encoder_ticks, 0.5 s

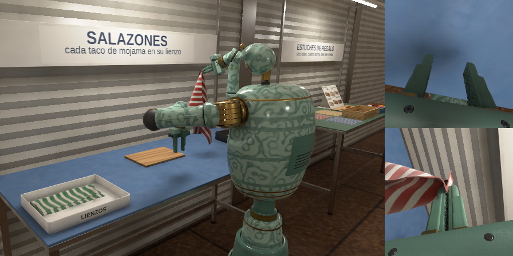R joints 74 -10 -2 108 119 150 31, 568 -151 524, 89 18 -42, 43 2 90, 2. L joints 83 36 -86 105 115 -109 107, 445 142 138, 0 0 -100, 5 -100 0, 42. Torso joints 403. Base. Camera -756 1182 643, 71 -67 -24, -68 -73 2
2890,1938,2022,3281,3405,3751,2399,2,2994,2453,1066,3238,3360,808,3264,42,403,0,0,2048

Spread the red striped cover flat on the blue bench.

2890,1919,1996,3263,3421,3710,2455,0,3007,2463,1091,3290,3259,828,3268,42,404,0,0,2048
